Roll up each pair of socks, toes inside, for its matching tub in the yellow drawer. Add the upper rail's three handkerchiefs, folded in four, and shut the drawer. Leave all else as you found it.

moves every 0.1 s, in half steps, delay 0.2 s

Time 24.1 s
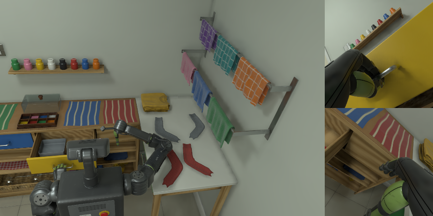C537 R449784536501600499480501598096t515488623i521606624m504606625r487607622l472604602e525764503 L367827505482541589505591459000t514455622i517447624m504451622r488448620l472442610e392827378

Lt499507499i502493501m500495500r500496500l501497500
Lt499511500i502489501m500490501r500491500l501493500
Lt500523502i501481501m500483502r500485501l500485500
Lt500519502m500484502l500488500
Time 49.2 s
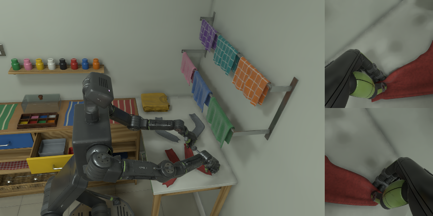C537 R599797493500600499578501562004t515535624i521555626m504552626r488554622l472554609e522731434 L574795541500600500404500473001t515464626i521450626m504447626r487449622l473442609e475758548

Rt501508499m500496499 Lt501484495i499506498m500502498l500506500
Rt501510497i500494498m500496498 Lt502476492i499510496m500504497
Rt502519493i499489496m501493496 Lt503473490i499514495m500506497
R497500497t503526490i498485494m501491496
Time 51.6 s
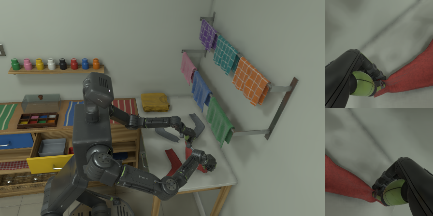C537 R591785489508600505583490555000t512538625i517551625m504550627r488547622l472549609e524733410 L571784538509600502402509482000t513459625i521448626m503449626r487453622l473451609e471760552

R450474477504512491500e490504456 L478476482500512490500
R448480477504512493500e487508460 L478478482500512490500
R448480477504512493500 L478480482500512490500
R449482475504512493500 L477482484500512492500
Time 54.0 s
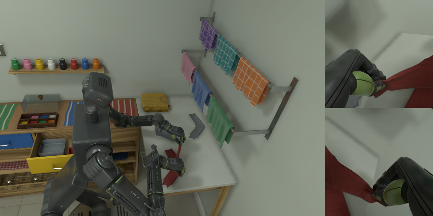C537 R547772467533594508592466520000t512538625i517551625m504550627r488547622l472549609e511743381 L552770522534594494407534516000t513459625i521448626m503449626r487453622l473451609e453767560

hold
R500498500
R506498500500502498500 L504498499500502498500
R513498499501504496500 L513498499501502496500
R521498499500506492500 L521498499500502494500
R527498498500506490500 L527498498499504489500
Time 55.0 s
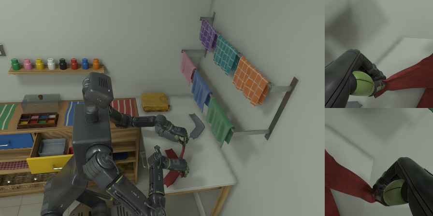C537 R554772467540591507590459516000t512538625i517551625m504550627r488547622l472549609e511743383 L559770521540591492410541518000t513459625i521448626m503449626r487453622l473451609e455766559

R500520500502504484500 L500522500498502483500
R485526501503502488500 L485526501497500489500
R477524502502500490500 L475522502498500491500i499515494
R471518501500500492500 L470516503500500494500
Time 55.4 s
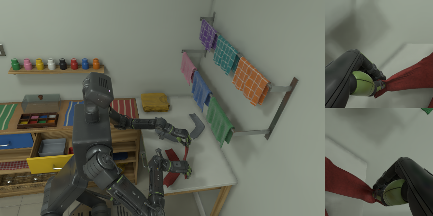C537 R558775467551586506585448511000t512538625i517551625m504550627r488547622l472549609e510747384 L563773521551586489417552519000t513459625i521448626m503449626r487453622l473451609e451769558

R467510502 L467512502499500496500
R465508502501500496500 L467508502499500496500
R467508502e493508502 L465506502
R467508502 L465508502
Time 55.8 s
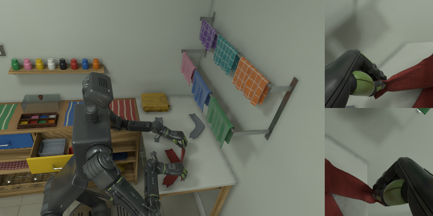C537 R553779467556583507582444510000t512538625i517551625m504550627r488547622l472549609e507751384 L558778522555583488419556519000t514459625i522449626m503449626r487453622l473451609e443772558

R466510504 L467512502
R468516502 L468514502
R473514502 L473514502
R475512500 L477512501
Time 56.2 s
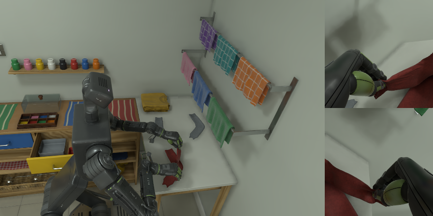C537 R546782468557582507581443510000t512538625i517551625m504550627r488547622l472549609e505753385 L550780522556582488420557518000t514459625i522449626m503449626r487453622l473451609e435773559

R480512499 L481512501
R487508501 L485508501
R494504500
hold
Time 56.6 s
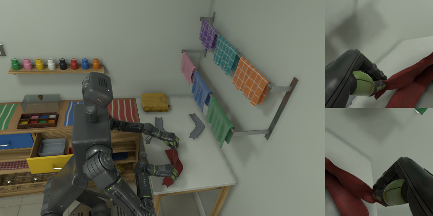C537 R540785468557582507581443510000t512538625i517551625m504550627r488547622l472549609e502756386 L546783522556582488420557518000t514459625i522449626m503449626r487453622l473451609e430773559

R498498500
L498498500
hold
hold
R494502499 L494502500
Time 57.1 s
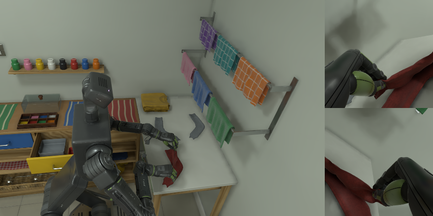C537 R540786468557582507581443510000t512538625i517551625m504550627r488547622l472549609e502757386 L545784522556582488420557518000t514459625i522449626m503449626r487453622l473451609e429773559

R488506499 L488506499499498498500
R482510500500498498500 L482510500
R477510501 L477512501
R475512500e495506503 L475514500
R475514500 L477516501
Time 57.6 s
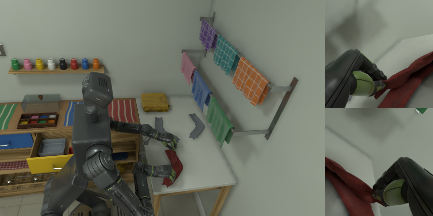C537 R538787468557582508581442511000t512538625i517551625m504550627r488547622l472549609e501758386 L543785523557582488420558517000t514459625i522449626m503449626r487453622l473451609e426774558

R479514501 L479514501
R481512501 L479512501
R485508501 L484508500
R488506499 L488506499
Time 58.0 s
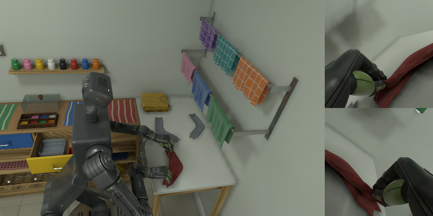C537 R533790468557582508581442511000t512538625i517551625m504550627r488547622l472549609e499760387 L538789523557582488420558517000t514459625i522449626m503449626r487453622l473451609e420774558

L494502500
hold
hold
hold
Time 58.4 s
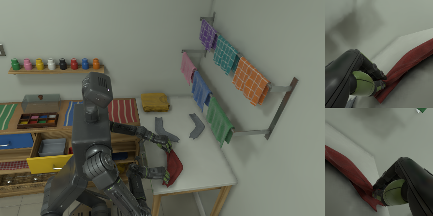C537 R530792468557582508581442511000t512538625i517551625m504550627r488547622l472549609e498761387 L535791523557581488420558517000t514459625i522449626m503449626r487453622l473451609e418774558

Rt505522492i502486495m501493496r499502500l499502500 Lt503479491i498512495m501505496r500498500l499498501
R498498500t504507497i503499499m500505498r499511501l498510501 Lt502495497i499496501m501495499r499489501l498489501
Rt503490499i502516501m500516499r499523502l498519501 Lt501513499i499485500m501483499r500480500l498482501
Rt502484500i502520501m500520499r500517500l500518500 Lt501520500i499482500m501487499r499477501l500481500
Rt501482500i501519500m501517499r501509499l502514499 Lt500521501i499482499m500485500r501487499l501489499
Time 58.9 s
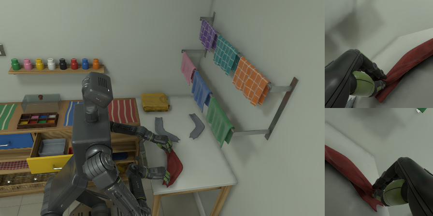C537 R531792469557582508581442511000t513538625i519552626m504553626r487554622l471556610e498761387 L536791523557582488420558517000t514458624i522445627m504445625r487446623l471444610e418774558

Rt500490500i501509499m500508499r501506498l502508499 Lt500510500i499491499m500492500r501494499l501492499
Rt500497500m500502500 Lt500503500l501495499
hold
hold
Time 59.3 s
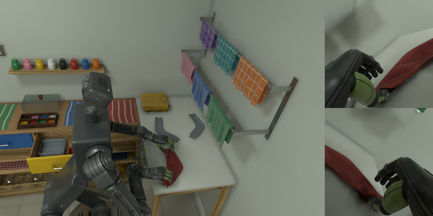C537 R531792469557582508581442511036t515521624i521572626m504572625r488570622l472573609e498761387 L536791523557582488420558517035t515478624i521428626m504429625r487429622l472428609e418774558

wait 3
R488498499 L488496499
R477496501 L475494500
R467486502 L467486502
R462474503 L465474502
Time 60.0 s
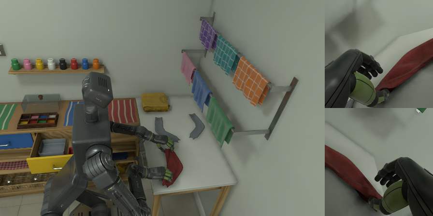C537 R530792468557582508581442511036t515522625i521572625m504572625r488572621l472574609e498761387 L535791523557582488420558517036t515479624i521428625m504428625r488428622l472425609e417774558

R468462502 L471462501
R481454501r500501500l500501500e488512505 L481454501
R492456498499496504500e483512494 L490450506500502502500
R499464496496492507500t500499500i500501500m500501500r500501500e487504485 L498448510500502506500
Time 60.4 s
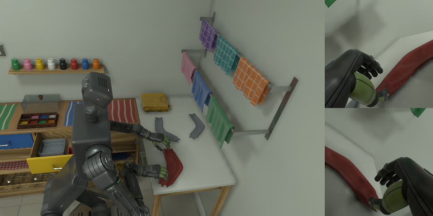C537 R523787469557582508581442511036t515522625i521572625m504572625r488572621l472574609e496763389 L528786524557581488420558517036t515479624i521428625m504428625r488428622l472425609e411772560

R508470494495484511500e504486476 L505452512504504509500
R510476494494480515500t500498500i500501500m500502500r500501500l500501500e518472467 L510458511503506511500
R512482493492478515500t500499500 L512468509503506513500
R512486493492476515500t500498500i500501500m500502500r500502500l500502500 L512474509505506514500
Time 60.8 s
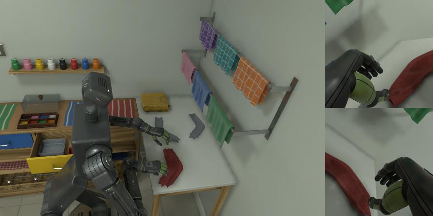C537 R522779469552585509583447518037t515521625i521573625m504572625r488573621l472575609e494764386 L527775526553584488419555519036t515479624i521428625m504428625r488428622l472425609e415768567

R514488493492476517500t500499500i500501500m500501500 L512480509505506514500
R514488493494478517500t500499500i500502500m500501500 L513482507503508513500
R516490494494478515500t500499500r500501500l500501500 L515486508503508513500
R516494492492476515500t500498500m500501500r500501500l500502500 L516488510505506514500
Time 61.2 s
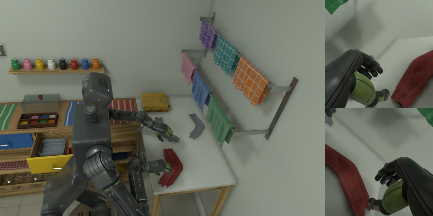C537 R525776468540591512584459535040t515519625i521574625m504575625r488575621l472577609e499755378 L529770528544589488414545525036t515479624i521428625m504428625r488428622l472425609e424763574

R518496492492476517500i500501500r500501500 L518490509505506514500
R518494492494478517500i500501500m500501500r500501500 L518490509503506513500
R518494494494480515500m500501500r500501500 L517492508503506511500
R516496494495482513500 L515494508503504511500
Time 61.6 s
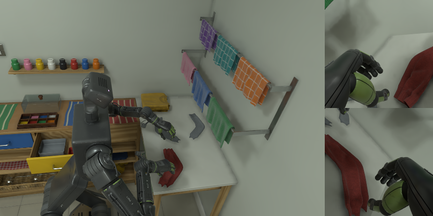C537 R528775467526596513581471552043t515518625i521575625m504575625r487576621l472578609e502745371 L533768530534594489412535531036t515479624i521428625m504428625r488428622l472425609e433758578

R514498495495484511500 L513496505502504509500
R509496496496490507500e508476492 L510496502501504504500
R504496499499496504500e507484496 L504496501501502502500
hold
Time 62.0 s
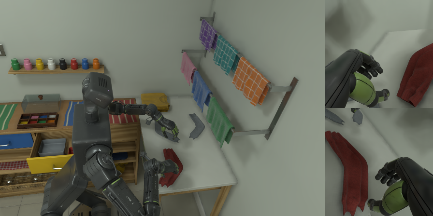C537 R532775465515598511575481564044t515518625i521576625m504576626r487577621l472579609e504738367 L536767532525596490410527535036t515479624i521428625m504428625r488428622l472425609e440755579

hold
hold
R497498497 Lt500501500i500499500m500499500r500498500l500499500
R497498495500498500500 L499498498500498500500t500504500i500496500m500496500r500495500l500496500
R498498493500496500500 L499500496501496502500r500496500
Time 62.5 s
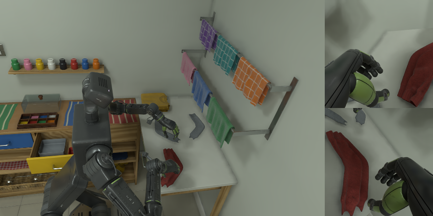C537 R532775465513599511574483565044t515518625i521576625m504576626r487577621l472579609e505736367 L537767532524597490410526536036t515479624i521428625m504428625r488428622l472425609e442755579

R498496491 L500500494t500505500i500495500m500495500r500495500l500495500
R498496491500496498500 L502500490501496502500
R498496491500496498500 L501502488503496505500t500505500i500495500m500495500r500495500l500495500
R499498489500496500500 L501504486503496505500
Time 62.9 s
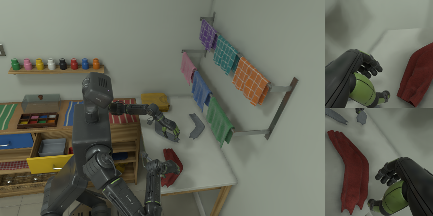C537 R532775464512599512573483566044t515518625i521576625m504576626r487577621l472579609e504735365 L537767531523597491409525534044t515483624i521423625m504424625r488423622l472421609e443755579

R499496489500494500500 L501504486501496504500t500505500i500496500m500495500r500495500l500495500
R497496489500494500500 L502506484501496504500t500504500i500497500
R497496489500494498500 L503506480501494502500t500505500i500495500m500495500r500495500l500496500
R497498487500496498500 L503506478501494502500t500504500l501499501
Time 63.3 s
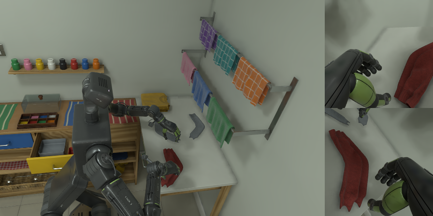C537 R532774462512598512570483569044t515518625i521576625m504576626r487577621l472579609e503733362 L538769529520598493407521531054t515488624i521418625m504418625r487418622l472415609e446756576

R495498486500496500500 L504508476501494504500t500505500i500495500m500495500r500495500l500496500
R495498486502494500500 L504510476502494507500l500497499
R497496487502494499500 L504510474502494507500t500505500i500495500m500495500r500495500l500495498
R495498486500494498500 L504510474501494504500t500504500
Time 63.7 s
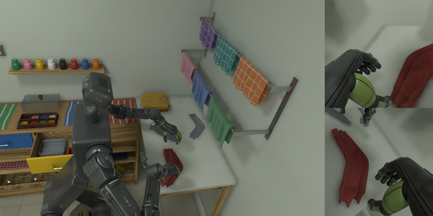C537 R532774459513598513568482571044t515518625i521576625m504576626r487577621l472579609e501731359 L539771524517598495406518527065t515493624i521413625m504413625r487412622l473411609e450758572

R495498486500492500500 L504512474501494504500t500506500i500495500m500495500r500495500l499493498
R496498484500492500500 L503514472501494504500
R496496484502494499500 L505512470501494504500t500505500i500495500m500495500r500495500l499494498
R496496484502494499500 L505512470500494506500
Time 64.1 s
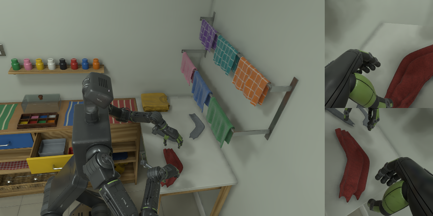C537 R531774456512598514564481575044t515518625i521576625m504576626r487577621l472579609e498728355 L540774519513599497404513523076t515499624i521408626m504408625r487407622l473407608e454761567

R495498486502494499500 L505512470502494507500t500505500i500495500m500495500r500495500l500496498
R495498486500492498500 L505514470503492505500m500496500
R496498484500492498500 L505516470501492504500t501505500i500496500m500495500r500495500l500495497
R494498482502492499500 L505516464500492506500i500497500
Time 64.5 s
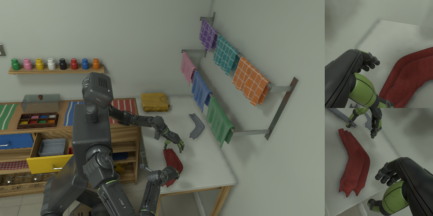C537 R531773453513598516560479577044t515518625i521576625m504576626r487577621l472579609e494725352 L541777512508600498402509519088t514504624i521402626m504402625r487402622l472403606e459762561

R492500482504492499500 L506516458500492506500t500504499i500496499m500495500r500495500l500495497
R492500482505490497500 L507522454500492506500
R494498482505492497500 L509528457500492506500i500497499m500497500r500497500
R495498486502494499500 L506536468501494504500e509506473
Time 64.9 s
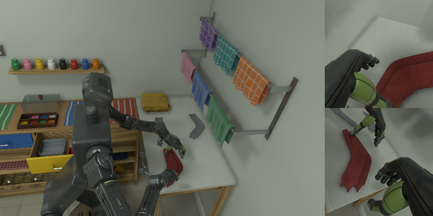C537 R530774449513597519555477581044t515518625i521576625m504576626r487577621l472579609e490721348 L543781504504600499401504512096t515510624i521397625m504397625r487396622l473400605e463764554

R496498493500496498500 L502542482l499497498
L500538494
L496528499
L495514503
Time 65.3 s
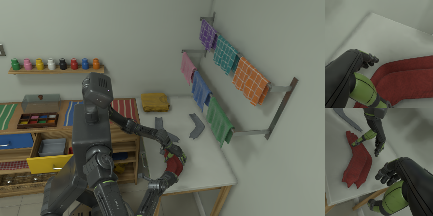C537 R529774446514597522550474583044t515518625i521576625m504576626r487577621l472579609e487718345 L545789497500600500400500508096t515512623i521394624m504394625r487393622l473399604e466766547

L498502501
hold
hold
L502506500
L506514501500498502500
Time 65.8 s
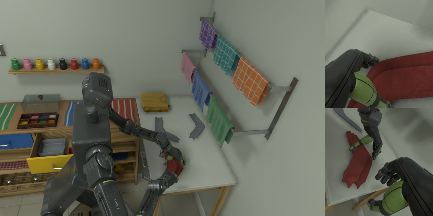C537 R529774446514597522550474583044t515518625i521576625m504576626r487577621l472579609e487718345 L544793497501600500400501508096t515512623i521394624m504394625r487393622l473399604e464767547

hold
L500502502
hold
L498498501
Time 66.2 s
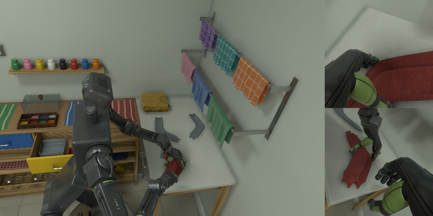C537 R529774446514597522550474583044t515518625i521576625m504576626r487577621l472579609e487718345 L545795497500600500400500507096t515512623i521394624m504394625r487393622l473399604e464767546

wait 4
L498500501
hold
hold
hold
L498500501
hold
hold
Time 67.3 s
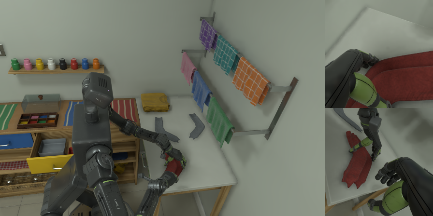C537 R529774446514597522550474583044t515518625i521576625m504576626r487577621l472579609e487718345 L545795497500600500400500507096t515512623i521394624m504394625r487393622l473399604e464768546

hold
Lt500489501i500512501m500512500r500512500l500511505
hold
Lt500486500i500513500m500512500r500510499l500509504
Lt500495500i500502500m500501500r500506500l499500500
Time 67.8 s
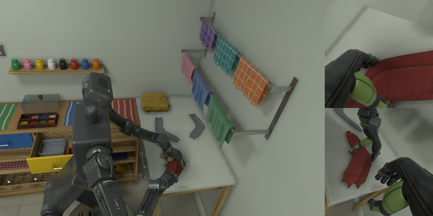C537 R529774446514597522550474583044t515518625i521576625m504576626r487577621l472579609e487718345 L545796497500600500400500507096t515509624i521398625m504397625r487396622l473402605e464768546

Lt500493501i500503500m500503500r500508500l500501500
Lt501485500i500508500m500507500r500509500l500503500
Lt501477499i500513500m500509500r500506500
Lt501480498i500512500m500508500r500504500l500503500
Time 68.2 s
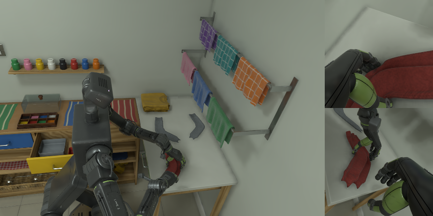C537 R529774446514597522550474583044t515518625i521576625m504576626r487577621l472579609e487718345 L545796497500600500400500507074t515497625i521408626m504406625r487409622l472409609e464768546

Lt500509500i500497500m500501500r500499500l500500501
Ll500500501
Ll500498500
hold
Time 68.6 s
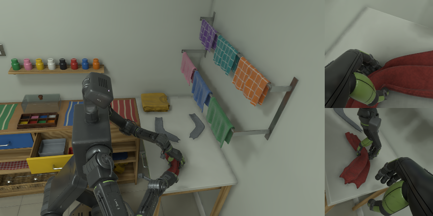C537 R529774446514597522550474583044t515518625i521576625m504576626r487577621l472579609e487718345 L545796497500600500400500507045t516478624i521420626m504416625r487415622l473413609e464768546

L498500501
hold
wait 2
Lt500502500i500499500m500498500r500498500l500499500
R498498500 L498496501t500505500i500496500m500495500r500495500l500496499
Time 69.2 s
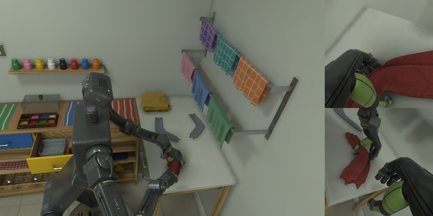C537 R529774446514597522550474583044t515518625i521576625m504576626r487577621l472579609e487718345 L545796497500600500400500507064t515492625i521414626m504414625r487414622l473411609e464768546

R499498496 L498492501m500494500
R500498492 L500488502t500505500i500495500m500492500r500495500l500495498
R501498488 L500486500t500504500i500496500m500496500
R503498486 L498482500498502500500t500505500i500494500m500496500r500495500l500496498
R507498481 L497476495500504500500t500504500i500496500
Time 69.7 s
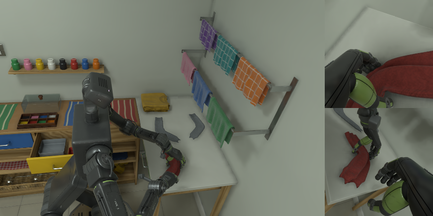C537 R529774445514597522550474583044t515518625i521576625m504576626r487577621l472579609e486717345 L545795497500600500400500507074t515497625i521409626m504407625r487408622l473407608e464767546

R511498474 L496472493500506500500t500505500i500495500m500496500r500494500l499496498
R514498468 L492472484500510500500l500498499
R514498466 L487476478500516500500t500505500i500495500m500495500r500495500l500497499
R514498468 L483484469500520498500i500497500
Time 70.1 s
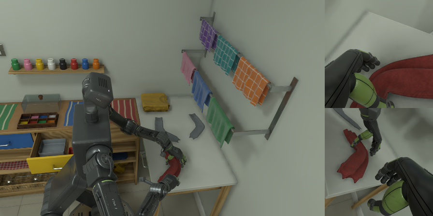C537 R531774440514597522550474583044t515518625i521576625m504576626r487577621l472579609e483715343 L545790496500600500400500510085t515503625i521403626m504403625r487403622l472403606e466766546

R514498470 L478492464500522498500t500504499i500497499m500495500r500496500l500496498
R510498476 L471498458498524500500m500497500
R507498479 L468500455498526500500t500503499i500497499m500497500r500497500l500497498
R506496485502500500500 L466500454500524500500
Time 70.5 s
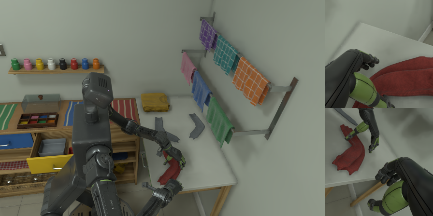C537 R535774433514597522550474583044t515518625i521576625m504576626r487577621l472579609e480711341 L542787489500600500403500524096t515508624i521398625m504398625r487397622l472399604e467766546

R503496488 L466502454500524500500m500498500r500498500
R502498490 L469504459500522500500t500501500
R501498494 L472502464500520500500t500501500i500498499
R499498496 L476500471498516501500
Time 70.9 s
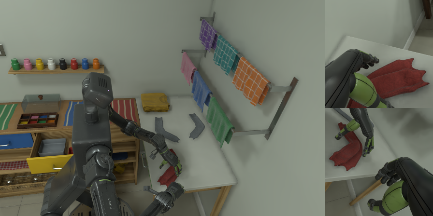C537 R537773429514596523550473582044t515518625i521576625m504576626r487577621l472579609e478710340 L535788479500600500409500541096t515511623i521396625m504395625r487394622l473399604e467767544

L482500481498510500500
L490500491500504500500i500497499
hold
hold
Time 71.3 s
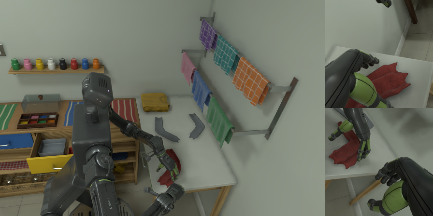C537 R537774428514596523550473582044t515518625i521576625m504576626r487577621l472579609e477709340 L530789472500600500415500552096t515512623i521398625m504394625r487393622l473399604e466767542

hold
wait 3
R497496503 L497498503
hold
hold
